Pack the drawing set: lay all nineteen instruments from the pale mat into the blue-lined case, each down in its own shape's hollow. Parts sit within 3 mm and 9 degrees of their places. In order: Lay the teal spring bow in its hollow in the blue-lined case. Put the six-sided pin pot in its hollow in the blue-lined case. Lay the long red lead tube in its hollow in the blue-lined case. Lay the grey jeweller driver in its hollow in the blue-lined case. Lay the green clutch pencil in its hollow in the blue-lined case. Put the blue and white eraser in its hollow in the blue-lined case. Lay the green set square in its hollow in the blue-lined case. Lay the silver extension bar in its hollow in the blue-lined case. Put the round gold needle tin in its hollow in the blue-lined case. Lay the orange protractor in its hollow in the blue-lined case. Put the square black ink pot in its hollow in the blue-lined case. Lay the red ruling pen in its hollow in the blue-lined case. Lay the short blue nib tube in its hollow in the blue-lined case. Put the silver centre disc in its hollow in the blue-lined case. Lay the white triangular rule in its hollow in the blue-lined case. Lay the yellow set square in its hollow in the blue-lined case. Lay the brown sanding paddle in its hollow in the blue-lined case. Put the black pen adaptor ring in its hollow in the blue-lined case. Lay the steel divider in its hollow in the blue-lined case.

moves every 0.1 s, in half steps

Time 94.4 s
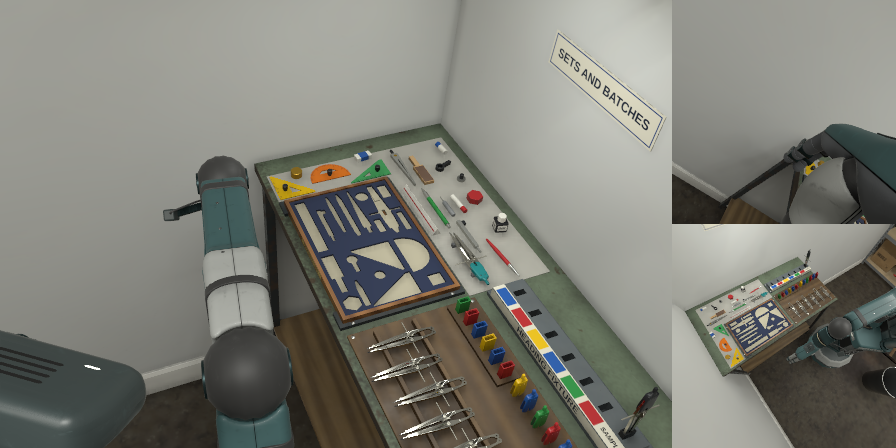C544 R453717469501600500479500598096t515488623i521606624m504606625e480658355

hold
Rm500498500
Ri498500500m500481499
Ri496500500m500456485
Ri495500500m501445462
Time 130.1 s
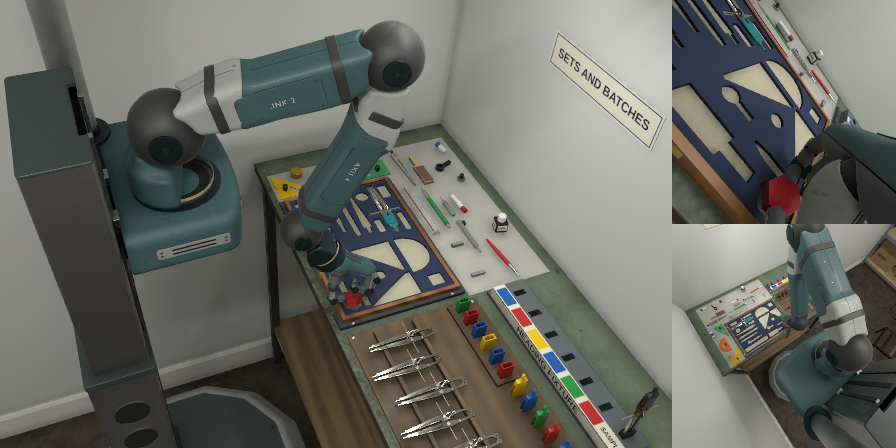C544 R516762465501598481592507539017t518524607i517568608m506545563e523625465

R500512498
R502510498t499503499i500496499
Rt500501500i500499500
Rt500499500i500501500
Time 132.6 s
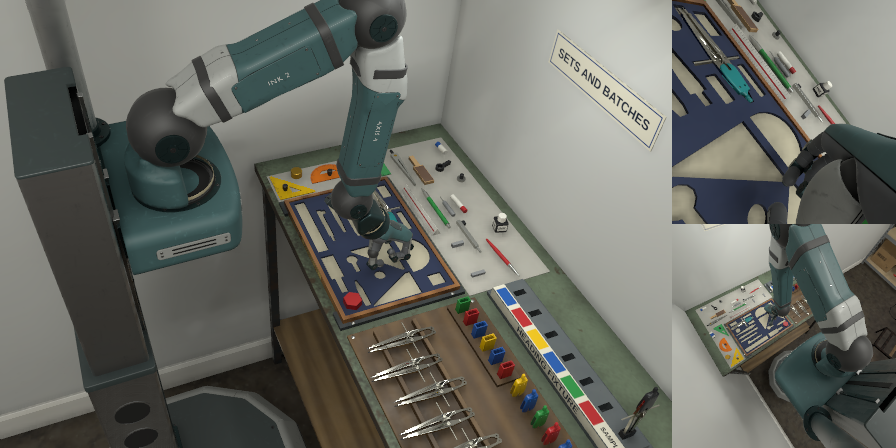C544 R536759488496599487588510546011t517528607i518564608m506543574e515615479

R565498580505498506500t500500499i500499500m500500501
R565500580505500506500t500503499i500498499m500500499
R565500580505502508500t501502500i500502500m500500501
R565500578505502508500
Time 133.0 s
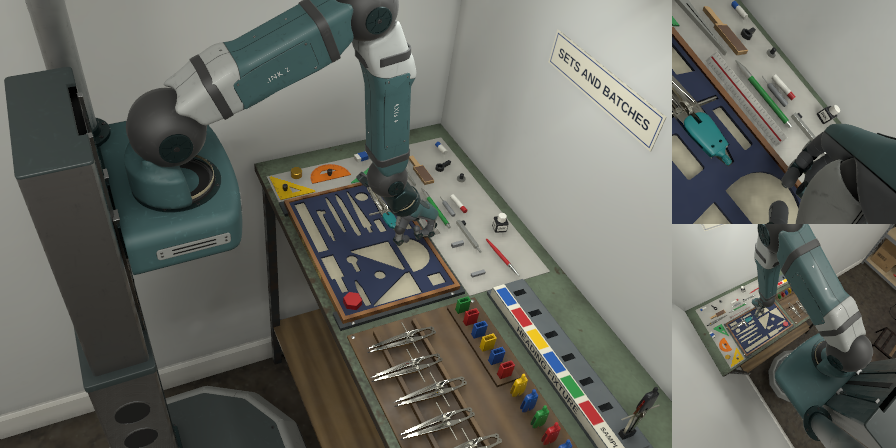C544 R550758506490599490587513547008t517530605i518563607m506543573e513617486

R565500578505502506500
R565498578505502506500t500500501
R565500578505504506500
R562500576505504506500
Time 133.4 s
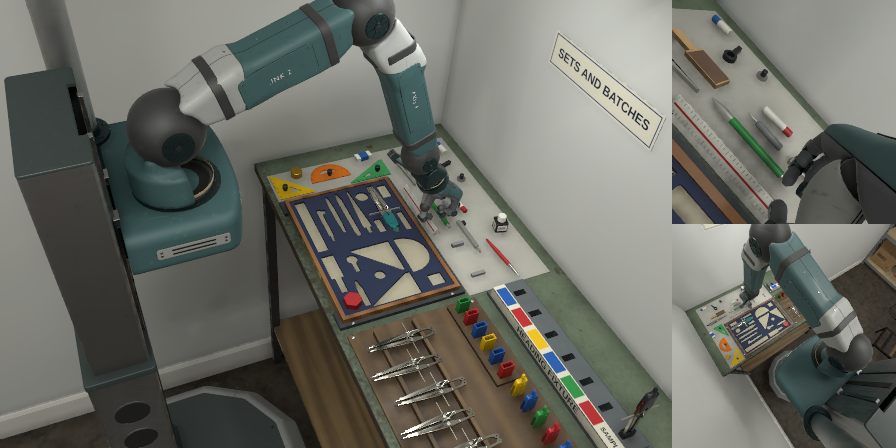C544 R564758523485599493588517545009t518530606i518564607m506543574e513623491

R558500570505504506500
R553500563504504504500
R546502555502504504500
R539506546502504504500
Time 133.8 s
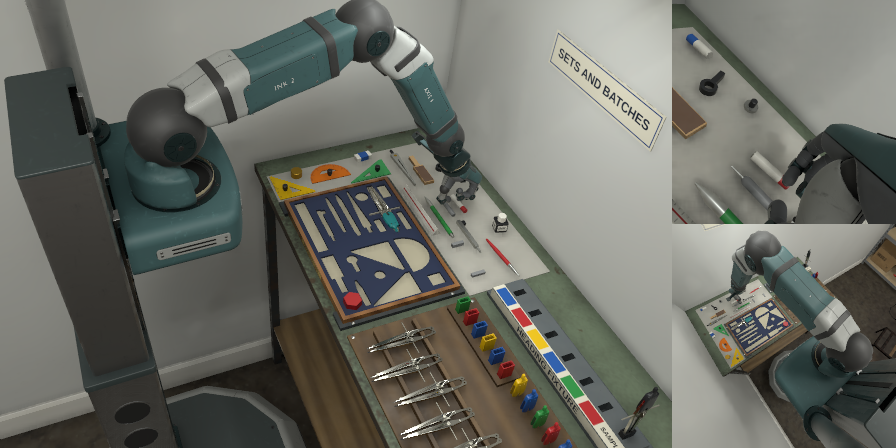C544 R575759537481598495588520543009t518530607i518564607m506543574e514633496

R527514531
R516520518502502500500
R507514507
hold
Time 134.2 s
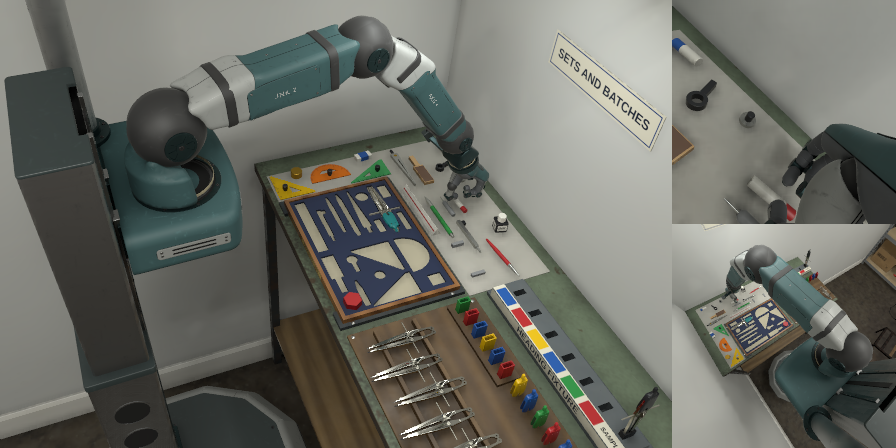C544 R579762542479598497589520542009t518530607i518564607m506543574e514640497

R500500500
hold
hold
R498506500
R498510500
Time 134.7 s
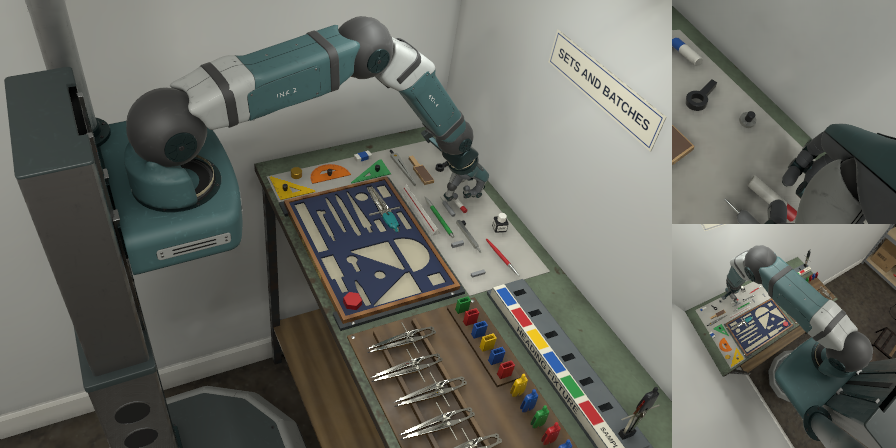C544 R579762542480598497589520542009t518530607i518564607m506543574e515640497

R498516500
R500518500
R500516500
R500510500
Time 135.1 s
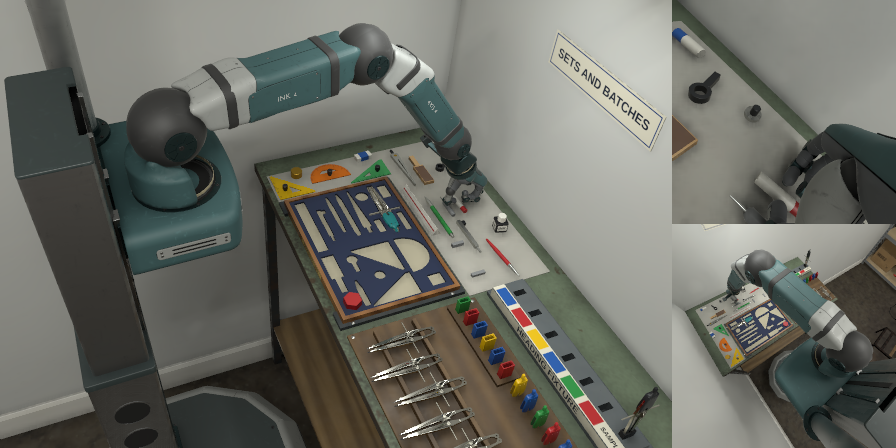C544 R579766542480598497589520542009t518530607i518564607m506543574e515644497

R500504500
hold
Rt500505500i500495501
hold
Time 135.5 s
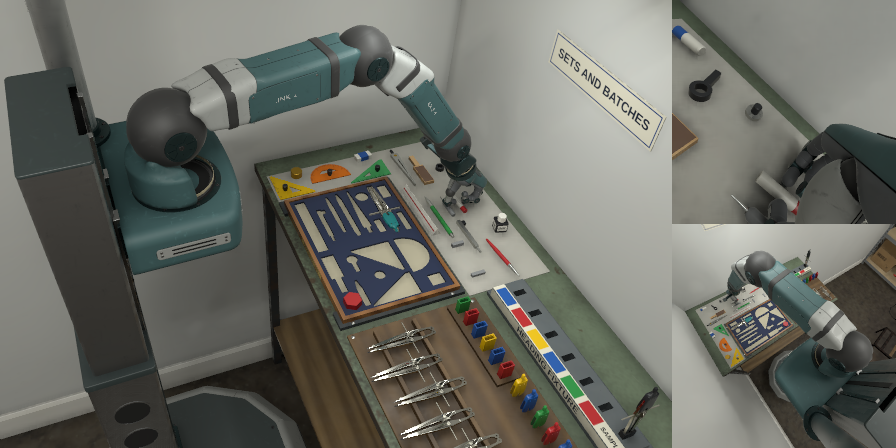C544 R579767542480598497589520542006t518532607i518562608m506543574e515644497

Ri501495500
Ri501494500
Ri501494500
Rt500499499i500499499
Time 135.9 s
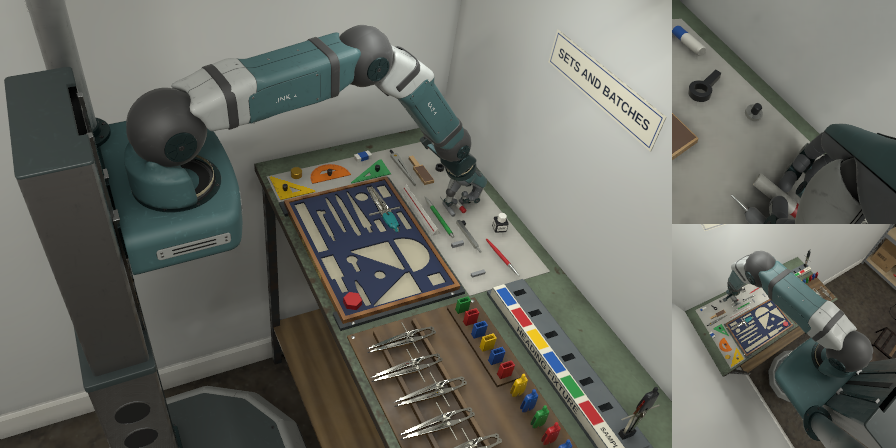C544 R579766542480598497589520542001t518534607i519557609m506543574e515644497

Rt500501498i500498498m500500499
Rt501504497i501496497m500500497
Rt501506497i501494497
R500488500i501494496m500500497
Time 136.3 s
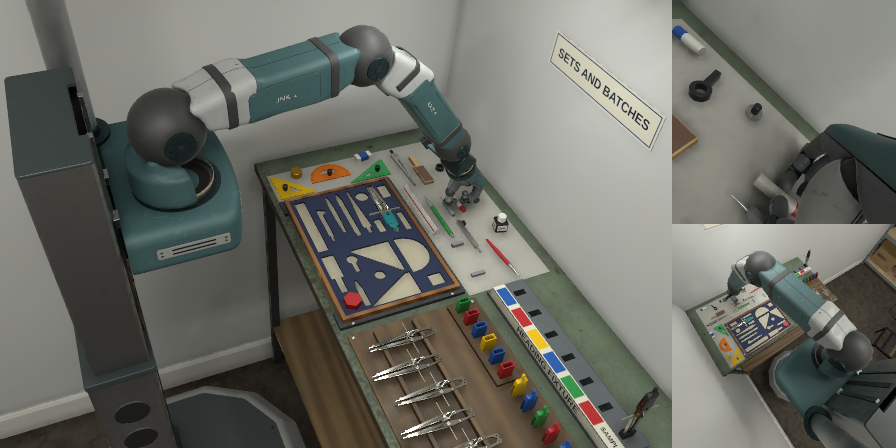C544 R579766542480598497589520542001t518534606i519557608m506543572e515644497

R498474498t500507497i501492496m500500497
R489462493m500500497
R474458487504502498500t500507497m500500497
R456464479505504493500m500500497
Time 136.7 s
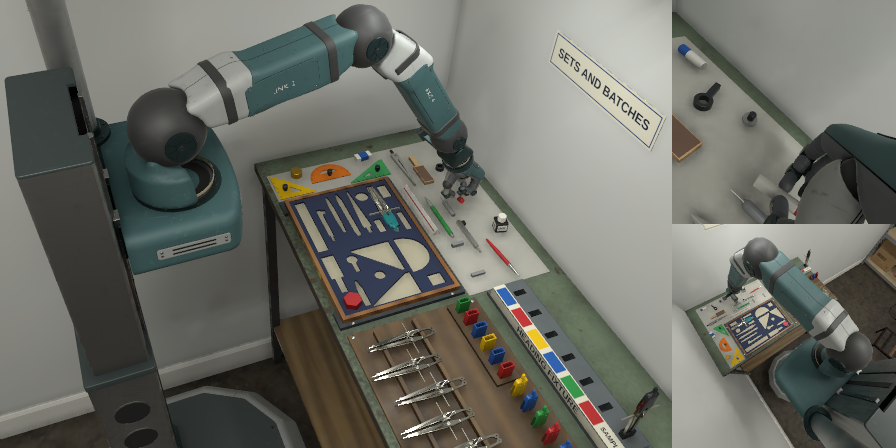C544 R575758540482598499590517541001t518534606i519556608m506544568e514635497

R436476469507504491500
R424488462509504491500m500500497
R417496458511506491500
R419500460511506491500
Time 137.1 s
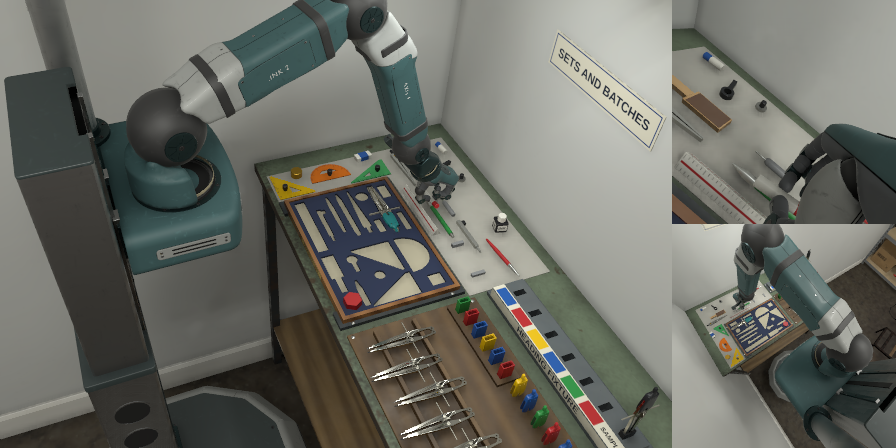C544 R559756532489599507592507538001t518534606i519556608m507544565e511622496

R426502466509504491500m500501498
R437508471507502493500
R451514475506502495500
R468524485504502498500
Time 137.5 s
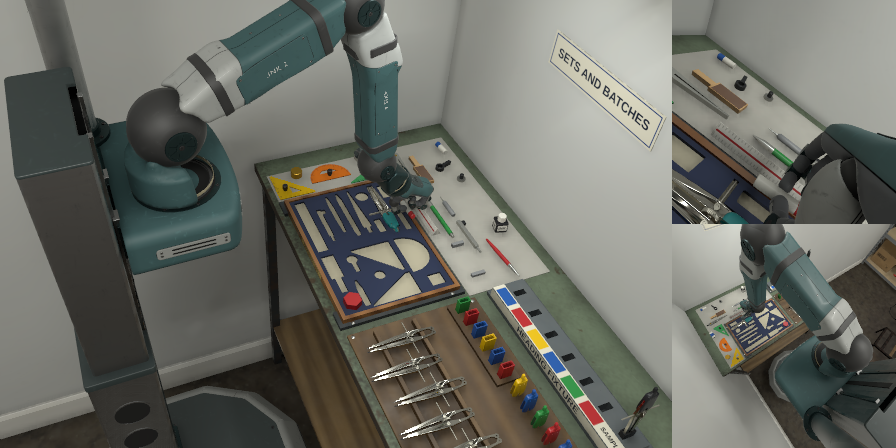C544 R547758525495599513593500537001t518534606i519556608m507545563e509619496

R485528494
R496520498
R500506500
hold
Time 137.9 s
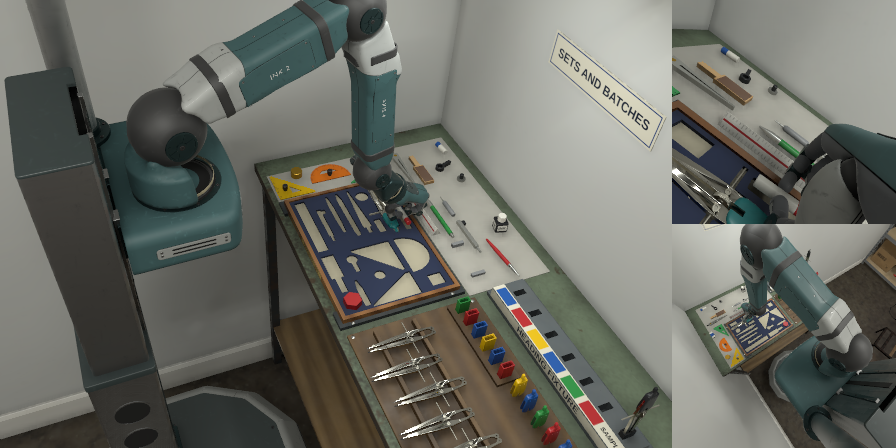C544 R546761525495599513593500537001t518534606i519556608m507545563e510623496

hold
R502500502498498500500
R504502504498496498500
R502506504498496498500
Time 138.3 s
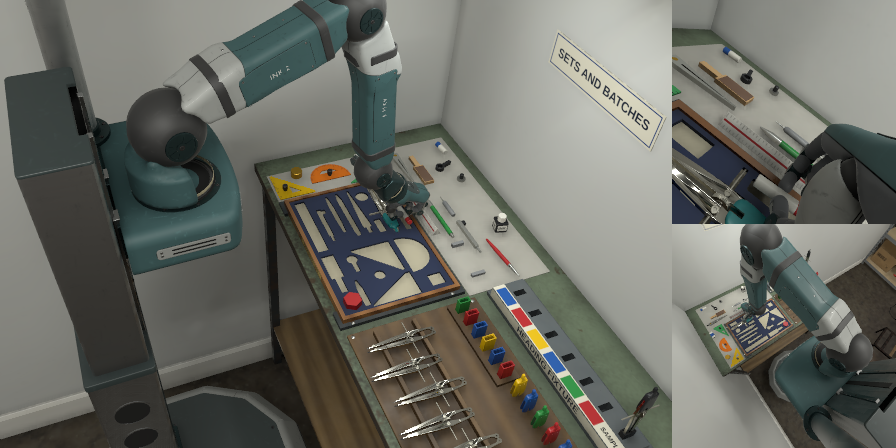C544 R546762526495599512592500538001t518534606i519556608m507545563e510623496

R500512502t500506497i501495497
Rt500502499i500498499
Rt500499500i500501500
Rt500496500i500503500
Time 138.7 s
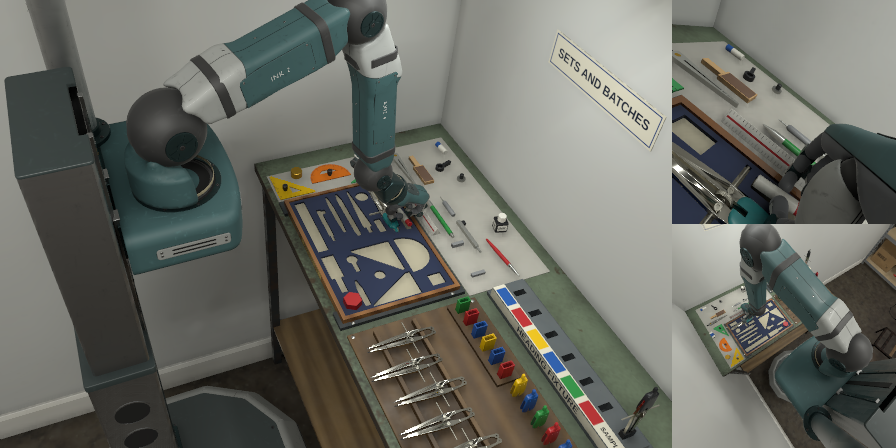C544 R546763526495599511592500539002t518534606i518557608m507545563e511624497

Rt500495500i499505500
Ri499506500m500500501
Rt500499500m500499505
Rt500501500m500500506
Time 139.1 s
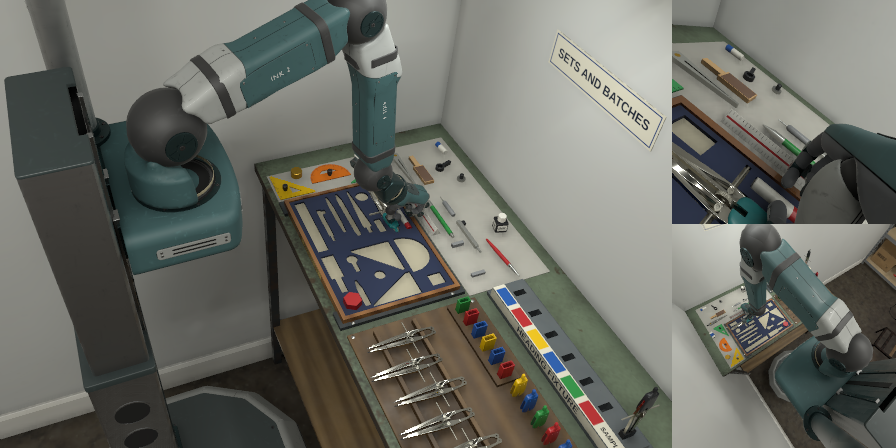C544 R546763526495599511592500539009t518529606i518563608m507544566e511624497

Rm500500506
Rm500500506
hold
hold
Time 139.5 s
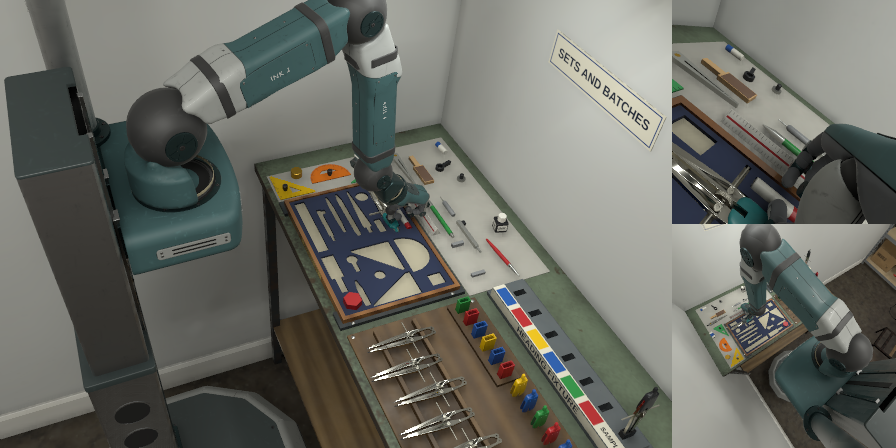C544 R546763526495599511592500539008t518530606i518563608m507544573e511624497

R502488500m500500502
R506476503
R522480514496496502500
R541492524492492503500
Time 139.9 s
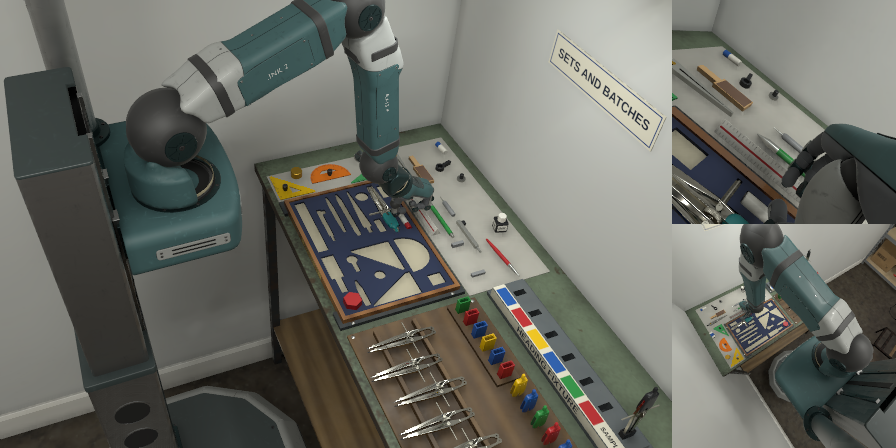C544 R550759528494599509591502540008t518530606i518563608m507544574e510621496

R556498532488490505500
R564500537488490505500
R564498537488490505500
R560500534488490505500
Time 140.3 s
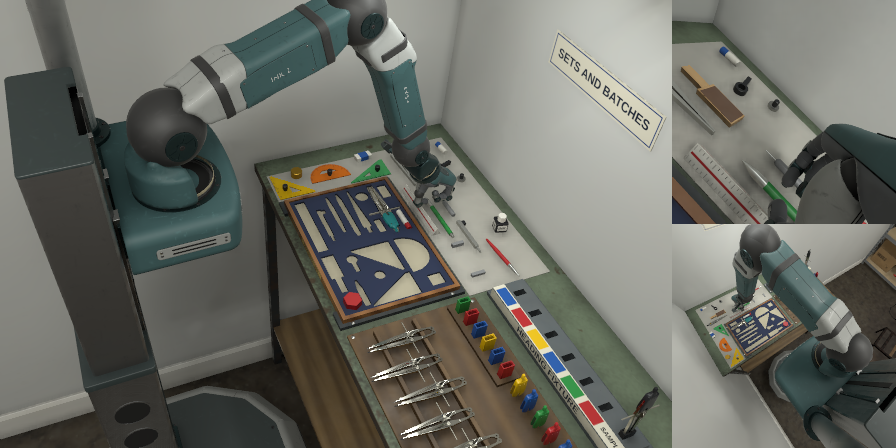C544 R563759535489599500588509547008t518530606i518563608m507544574e511625497

R554500531490490503500
R545502527492492503500
R532508519496494502500
R519516510498498500500
